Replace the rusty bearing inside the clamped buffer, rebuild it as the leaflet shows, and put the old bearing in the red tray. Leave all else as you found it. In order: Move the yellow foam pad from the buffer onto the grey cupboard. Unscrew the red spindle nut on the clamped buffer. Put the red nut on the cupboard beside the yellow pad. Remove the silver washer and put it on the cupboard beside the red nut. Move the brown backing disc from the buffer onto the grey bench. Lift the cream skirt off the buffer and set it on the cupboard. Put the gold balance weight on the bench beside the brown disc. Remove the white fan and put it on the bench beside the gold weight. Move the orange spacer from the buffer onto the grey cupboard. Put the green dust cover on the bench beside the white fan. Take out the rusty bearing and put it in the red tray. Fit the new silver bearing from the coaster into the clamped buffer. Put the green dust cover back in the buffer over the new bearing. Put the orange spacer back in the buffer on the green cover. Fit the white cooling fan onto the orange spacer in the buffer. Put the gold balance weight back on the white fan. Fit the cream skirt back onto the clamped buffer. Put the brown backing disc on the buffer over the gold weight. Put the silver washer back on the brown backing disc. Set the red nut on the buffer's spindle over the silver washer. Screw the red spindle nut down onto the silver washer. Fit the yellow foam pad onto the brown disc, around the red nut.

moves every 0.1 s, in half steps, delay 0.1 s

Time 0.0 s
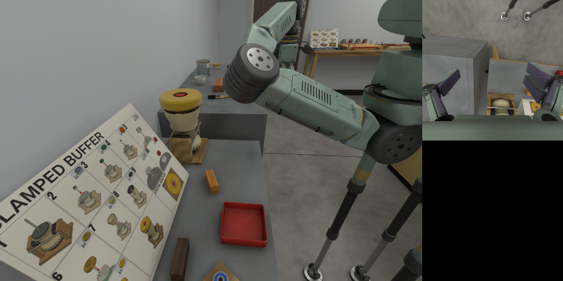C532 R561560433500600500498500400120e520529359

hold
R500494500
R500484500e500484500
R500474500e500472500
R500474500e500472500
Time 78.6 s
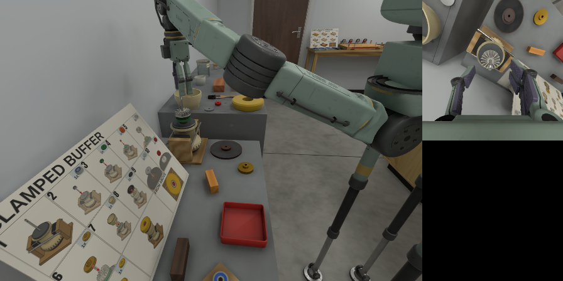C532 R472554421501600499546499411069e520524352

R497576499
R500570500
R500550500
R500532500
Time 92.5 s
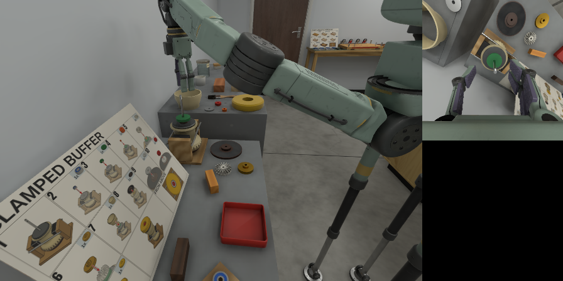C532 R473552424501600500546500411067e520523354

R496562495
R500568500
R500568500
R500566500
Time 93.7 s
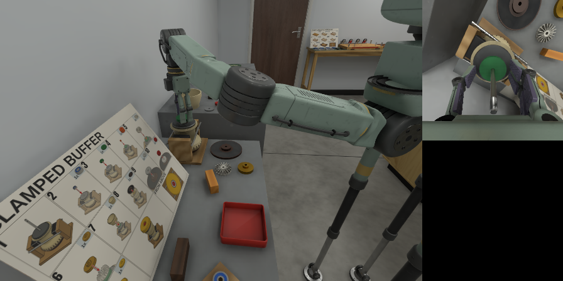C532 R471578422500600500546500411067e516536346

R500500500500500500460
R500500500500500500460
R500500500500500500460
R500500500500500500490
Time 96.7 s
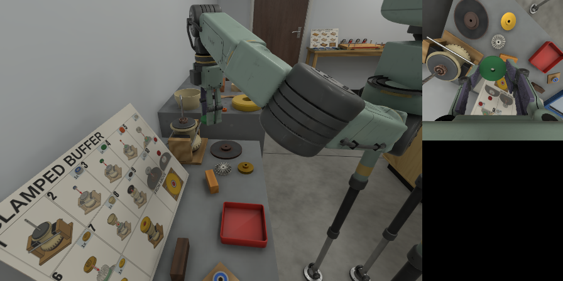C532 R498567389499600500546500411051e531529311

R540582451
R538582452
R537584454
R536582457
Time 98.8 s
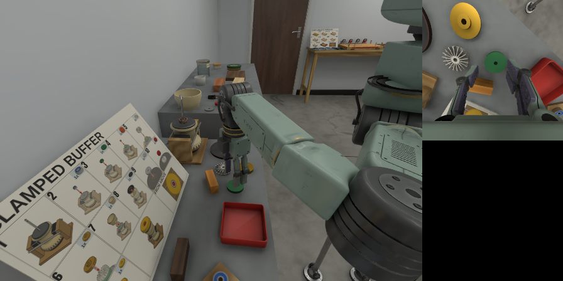C532 R513604370500600500546500411053e546551286

R466418542
R463418546
R463420546
R463422546
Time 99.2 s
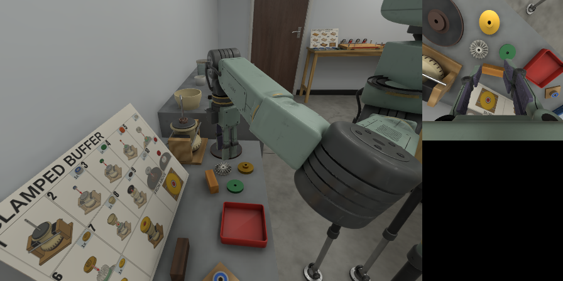C532 R506586379500600500546500411045e538541296

R460422549
R458424550
R459428552
R458430554
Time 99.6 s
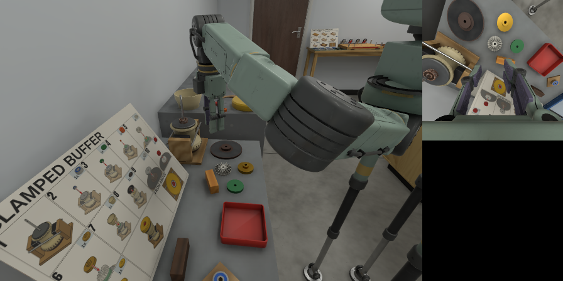C532 R498569389501600500546499411045e531531309

R454436556
R451442559
R447454565
R442466570
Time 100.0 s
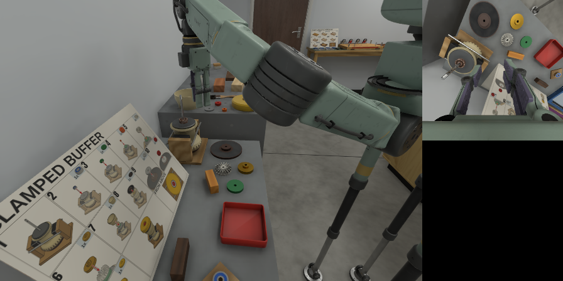C532 R486552403501600500546499411045e525522331

R439486573
R440506570
R452522557
R469536535
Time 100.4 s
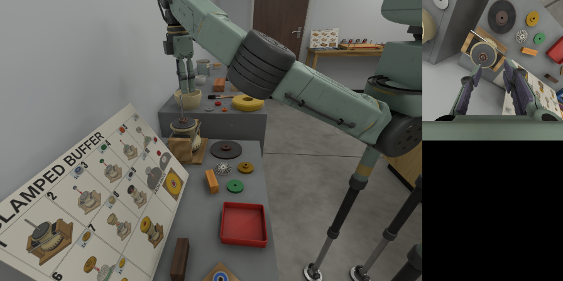C532 R475550417501600500546499411045e521522348

R483552516
R493568503
R497578499
R499576498
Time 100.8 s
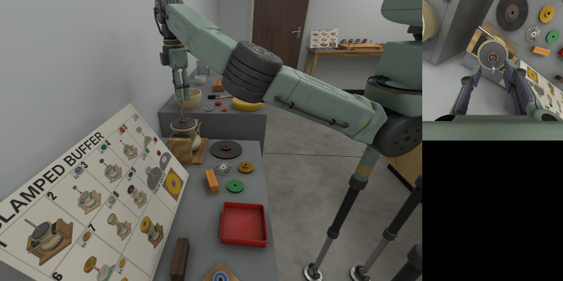C532 R471560422500600499546499411045e519527351

R502572499
R500568500
R500550500
R500530500
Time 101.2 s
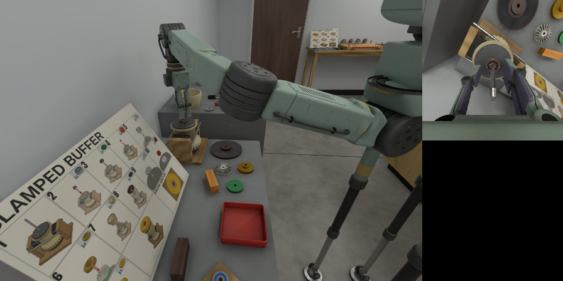C532 R471576422500600500546500411045e516534346

R500514500
hold
hold
R502500499500500500460
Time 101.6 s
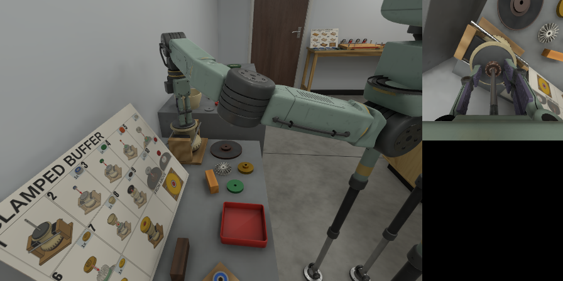C532 R471581422500600500546500411045e516537345

R502500499500500500460
R500500500500500500460
R498498501500500500460
hold
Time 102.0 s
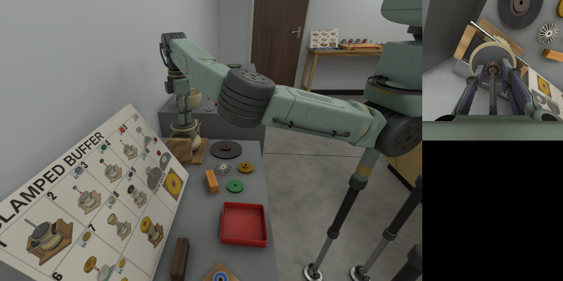C532 R471581422500600500546500411030e516537345

R500500500
hold
hold
hold
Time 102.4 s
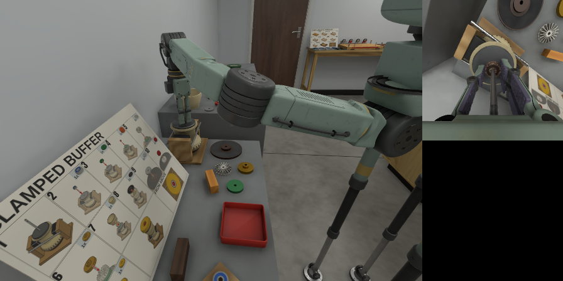C532 R471581422500600500546500411030e516536345

hold
R500476500
R500452500
R500436500
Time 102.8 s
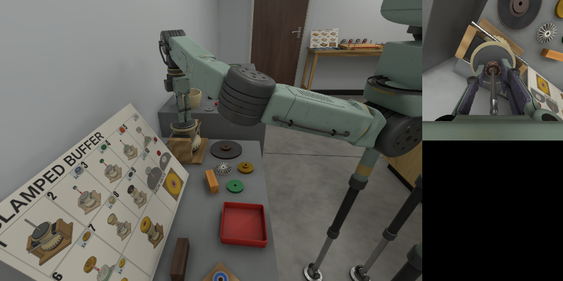C532 R471577422500600500546500411030e516536346

R500432500
R500432500
R500430500
R500432500
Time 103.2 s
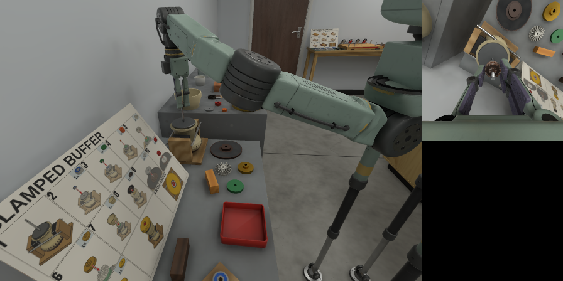C532 R471563422500600500546500411030e518529349

R502434499
R508448484
R520462464
R534476436
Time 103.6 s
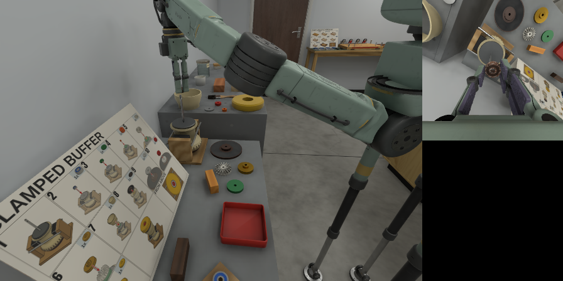C532 R472550419500600500546500411030e520523352

R543490417
R548504406
R548516406
R548526408
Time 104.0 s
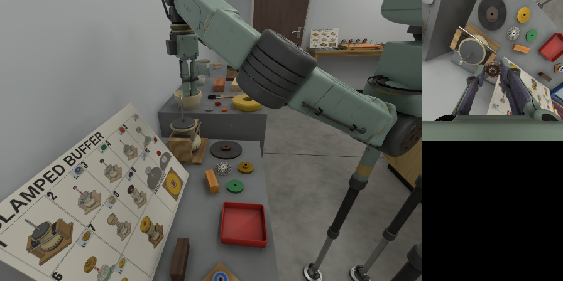C532 R482549401499600500546501411030e525521332

R547534411
R546542412
R546548414
R545552416e552528416
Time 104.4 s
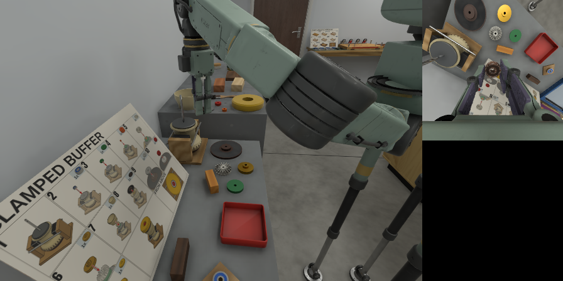C532 R492556382499600500546500411030e533526311

R543554417e569508417
R540556420e571510425
R542560420
R542564420e567540433
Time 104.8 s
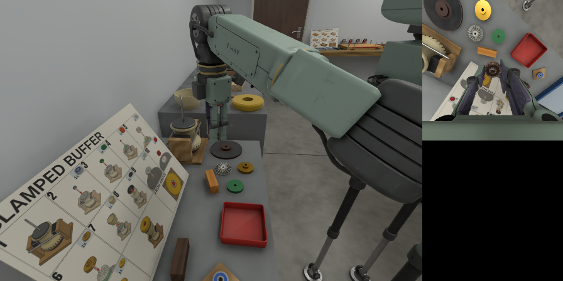C532 R501569364500600500546500411030e546530293

R539564423e580516443
R540566425e584514448
R540566425
R537566428
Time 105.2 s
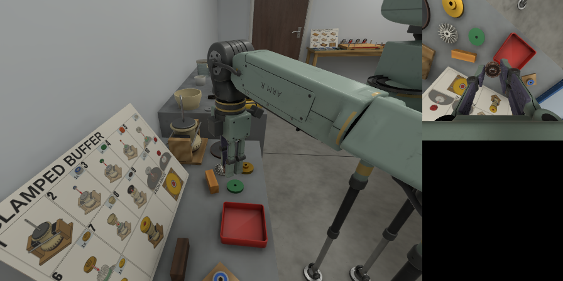C532 R510583347500600500546500411030e563536279

R535564433
R527550445
R522540458
R512522478
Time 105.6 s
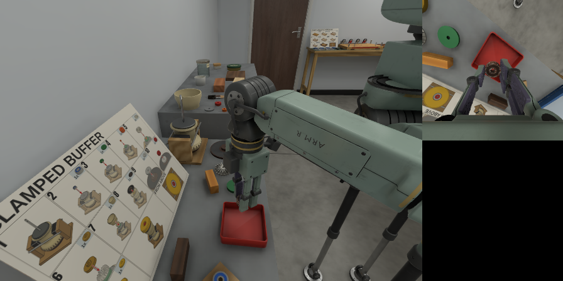C532 R517595334500600500546500411030e579546271

hold
hold
hold
R496524500
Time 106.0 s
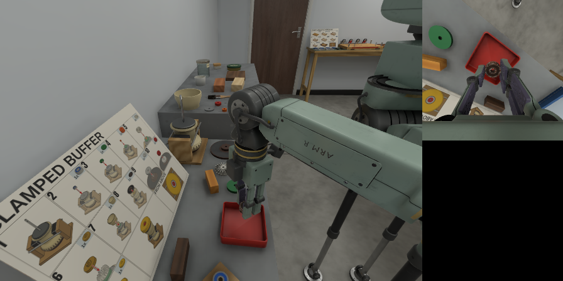C532 R518597332500600500546500411030e582548269

R494548500
R494558502
R498556501
R500542500
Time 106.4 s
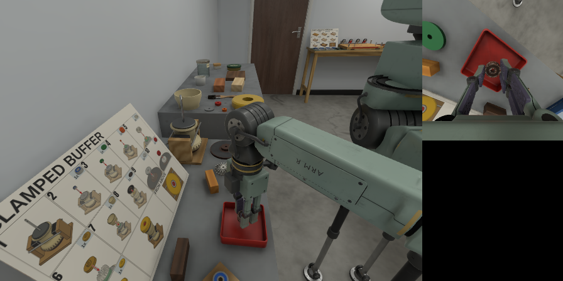C532 R517607332501600500546500411030e581552269

R502528499498500501515
R500514500
hold
hold
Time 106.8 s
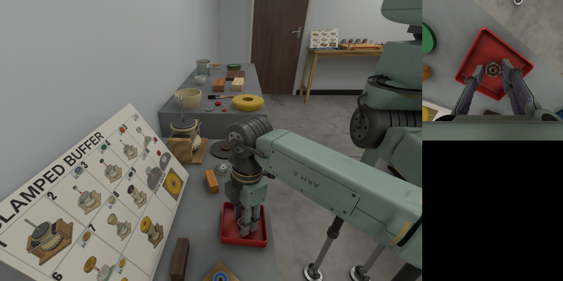C532 R517613332500600499546499411039e581555269

hold
hold
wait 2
R500470500
R499442498
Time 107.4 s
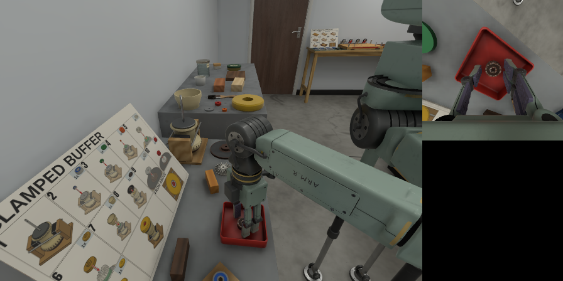C532 R517612332500600499546499411045e581555269

R496436491
R491442478500500500503
R479460455
R470480434
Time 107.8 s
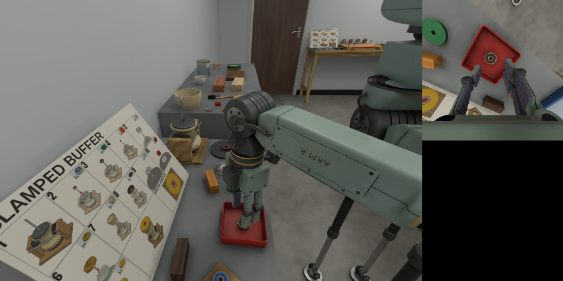C532 R515599329500600499546499411046e582549269

R465500421
R462512414
R460520415500500500500
R464520420
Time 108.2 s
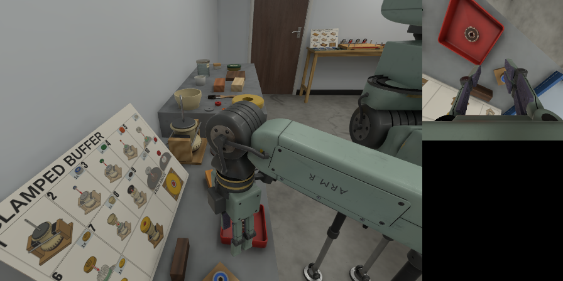C532 R508599312500600500546500411048e585551268

R470516434
R478512453
R488508477
R497502493
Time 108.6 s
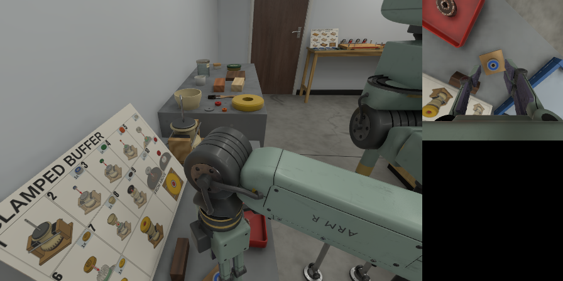C532 R502602299501600500546500411048e586553268

hold
hold
R497516499
R496530500
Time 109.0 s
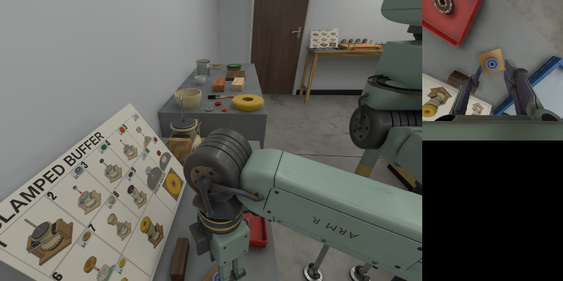C532 R502602299500600500546500411048e586553268

R497534499
R500530500
R500524500
R500516500
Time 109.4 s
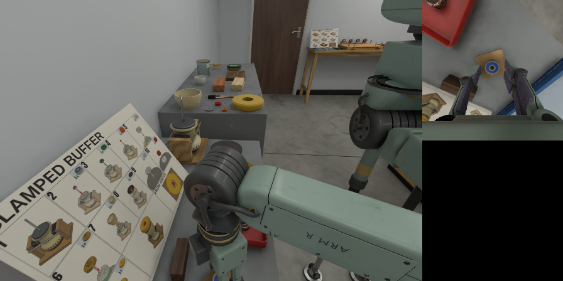C532 R501609299500600500546500411048e586557268

R500510500
hold
hold
R500500500500500500460
